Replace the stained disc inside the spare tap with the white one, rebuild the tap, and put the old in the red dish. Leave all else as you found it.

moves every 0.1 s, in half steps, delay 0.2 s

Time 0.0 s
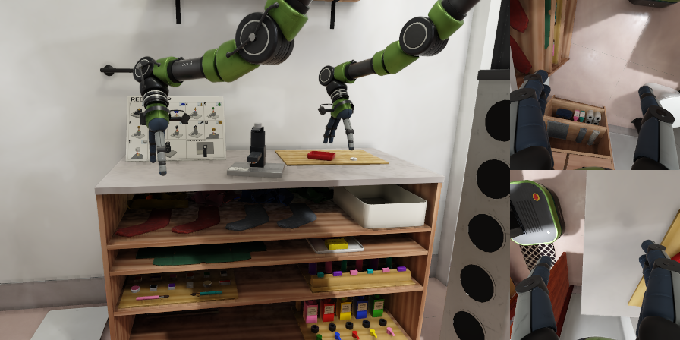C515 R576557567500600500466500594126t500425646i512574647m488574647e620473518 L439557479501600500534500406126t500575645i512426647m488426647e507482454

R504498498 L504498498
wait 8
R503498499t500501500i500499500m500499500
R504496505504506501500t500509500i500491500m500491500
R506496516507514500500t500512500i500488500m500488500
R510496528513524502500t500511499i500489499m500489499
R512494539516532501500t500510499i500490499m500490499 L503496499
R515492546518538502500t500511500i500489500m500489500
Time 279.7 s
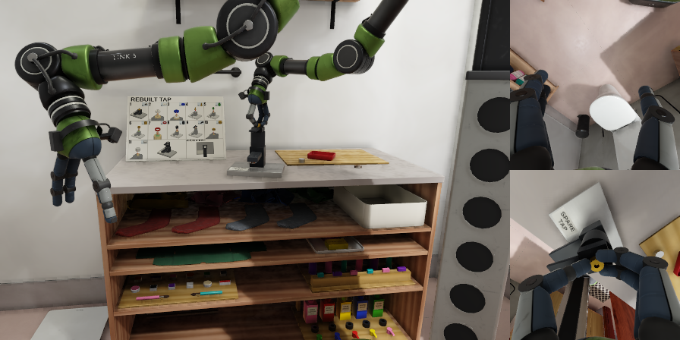C515 R503547586501600500565499576007t500487628i512510629m488512630e581488543 L428557398500600500581500442126t500575645i512426647m488426647e498482415

R502498501501618503500
R503498499501618503500t500502499i500498499m500497499
R503498499501616503500
R503498499502604501500t500501500i500499500m500498499
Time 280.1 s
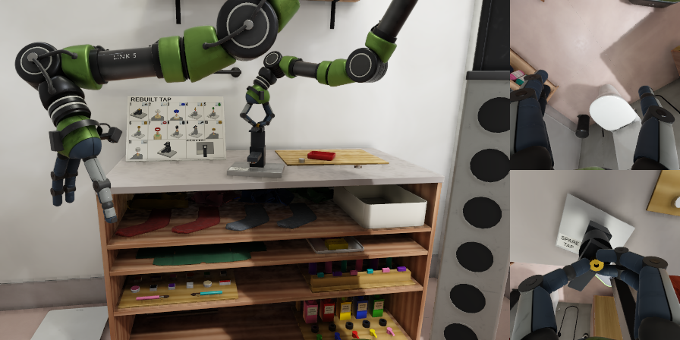C515 R503547586500600500600500510008t500486628i512510630m488512630e588493535 L428557398500600500581500442126t500575645i512426647m488426647e497482415

R502498501502586501500
R502498501502554501500t500501500i500499500m500499500
Rt500500499i500501500m500501500
Rt500498500i500502500m500502500
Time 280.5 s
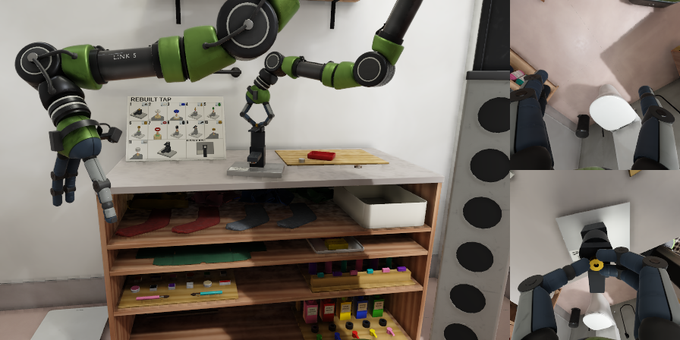C515 R503546586500600500594500467009t500485629i512510630m488512631e591496531 L428557398500600500581500442126t500575645i512426647m488426647e497482415

R503500499500500500500t500497500i500504500m500503500
Rt500496500m500504500
Ri500503500
hold
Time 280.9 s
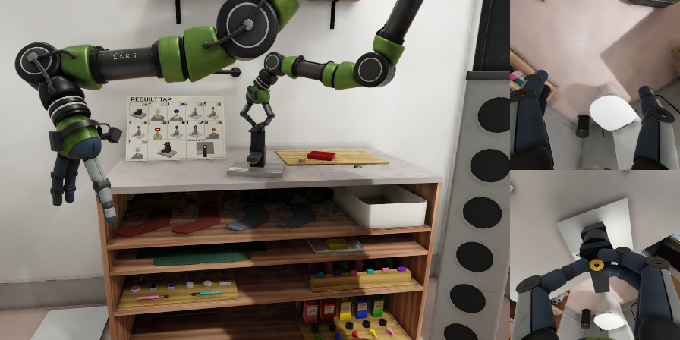C515 R503546586500600501593500464014t500483629i512513630m488515631e591496530 L428557398500600500581500442126t500575645i512426647m488426647e497482415

hold
R503498499498460499500
R503498499498422499500
R503498499500390500500
R502500501499380502500
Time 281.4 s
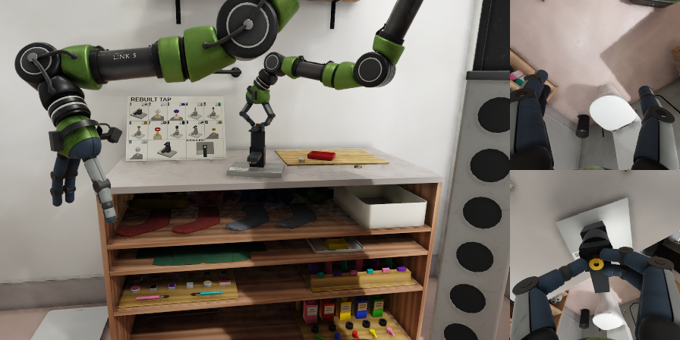C515 R503546586501600500597499474018t500481629i512515631m488517631e590495532 L428557398500600500581500442126t500575645i512426647m488426647e497482415

R502498501499376502500
R500498500499376502500
R503498499499376502500
R503498499499376502500t500503501i500498500m500496500
